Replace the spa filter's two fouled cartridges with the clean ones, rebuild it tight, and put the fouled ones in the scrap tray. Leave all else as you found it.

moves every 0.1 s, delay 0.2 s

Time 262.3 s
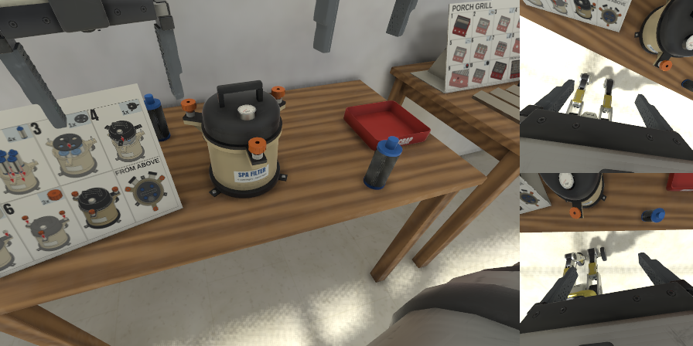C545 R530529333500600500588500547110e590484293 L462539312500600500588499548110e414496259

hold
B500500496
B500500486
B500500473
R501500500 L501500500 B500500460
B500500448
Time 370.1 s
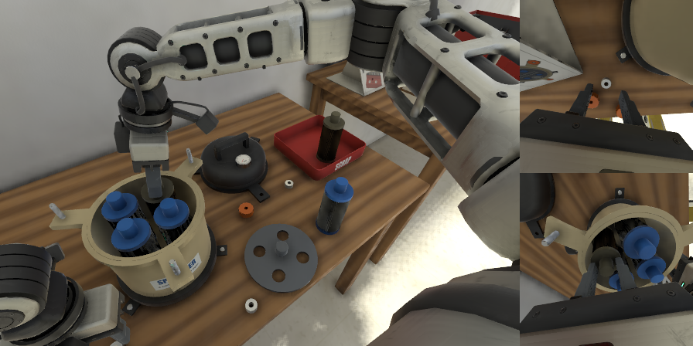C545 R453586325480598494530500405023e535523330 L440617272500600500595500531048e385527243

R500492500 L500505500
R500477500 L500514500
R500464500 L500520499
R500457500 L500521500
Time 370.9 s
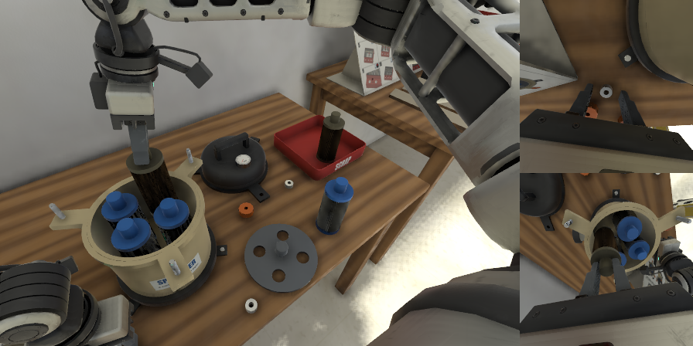C545 R453566325480598494530500405023e536515329 L440627272500600500595500531048e386533245

R501461501
R502469502
R510479509499501500500e508490498
R521485520500502500500e519494501
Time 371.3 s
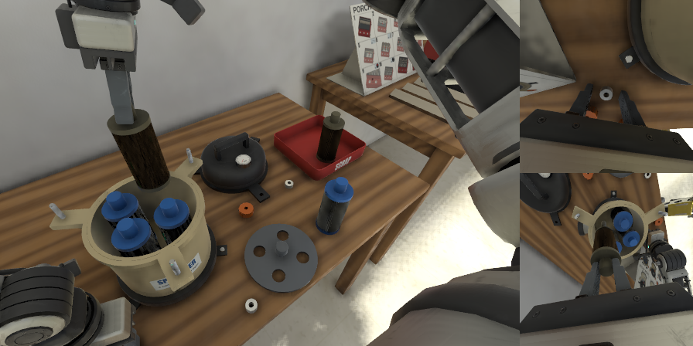C545 R453548325481598494530500405023e535508326 L440628272500600500595500531048e386535245

R533489531500505501500e529499503
R541491538500507500500e535502502
R545493542500509500500e535503501
R546495543500510500500
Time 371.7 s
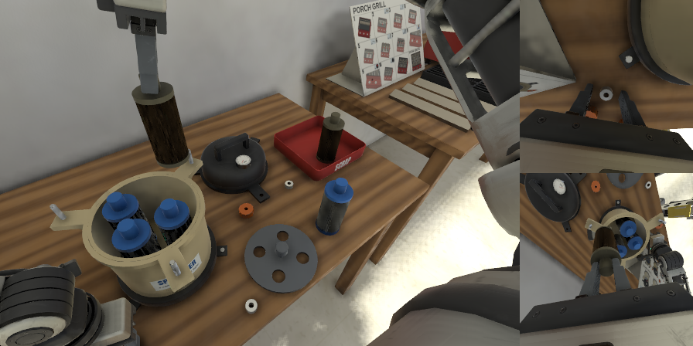C545 R461543333480598495527500404023e542505326 L440629272500600500595500531048e386535245

R546500543500510500500
R545506543500510499500
R543513543500510499500
R541521541500510500500
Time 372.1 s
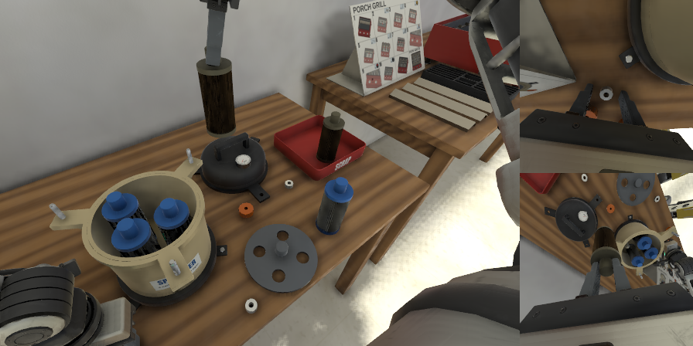C545 R484541353479598497511500401023e557508326 L440628272500600500595500531048e386535245

R539528540500510500500
R537531540501510500500
R536532540501510500500e511511500
R537532539500510500500
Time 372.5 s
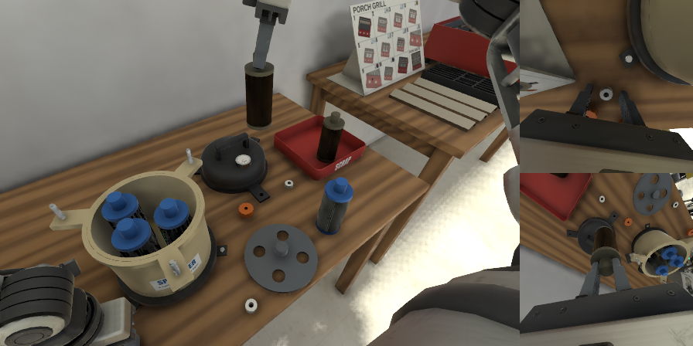C545 R501551371479598500496499400023e566514326 L440628272500600500595500531048e386535245

R537531539500510500500
R537531539500510499500
R535531539501510499500
R533530536501509500500
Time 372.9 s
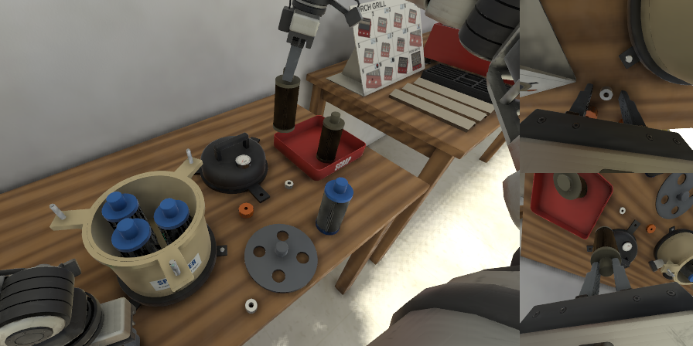C545 R517565388479598503481499402023e569519326 L440628272500600500595500531048e386535245

R527527529501507500500
R517522518
R507514509
hold
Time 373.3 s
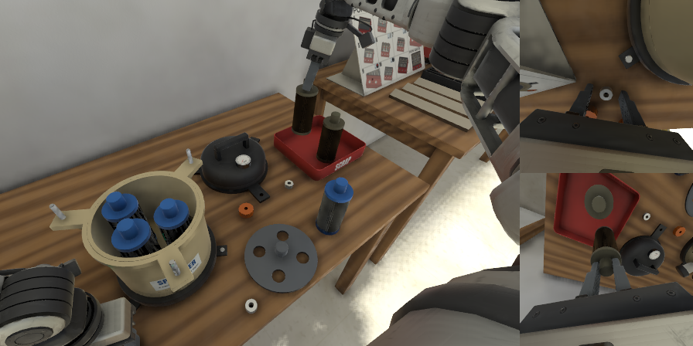C545 R531577401480598506470500405023e564526329 L440628272500600500595500531048e386535245

hold
hold
hold
R500505500
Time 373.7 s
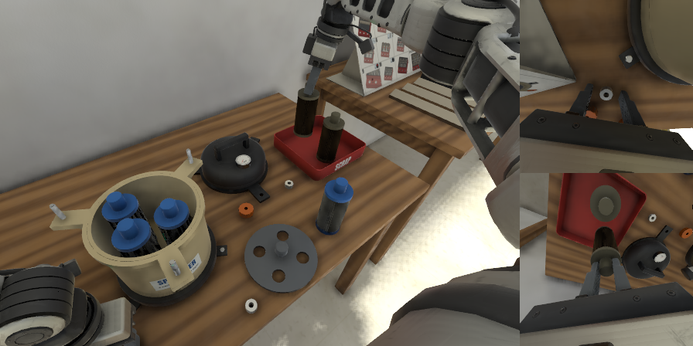C545 R532580403480598507470500405023e562528330 L440628272500600500595500531048e386535245

R500512500
R500519500
R499522500
R499523500
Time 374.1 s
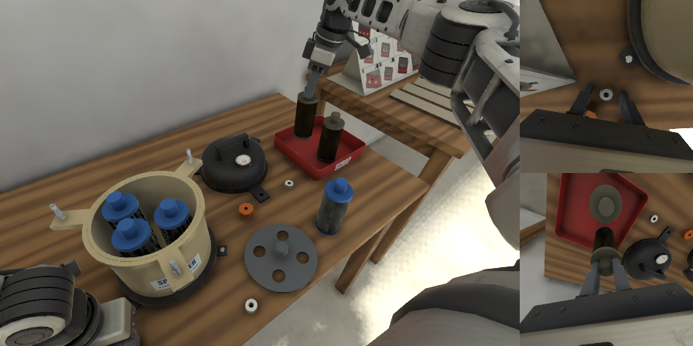C545 R532583403480598507470500405023e562529330 L440628272500600500595500531048e386535245

R500522500
R500517500
R500512500
hold
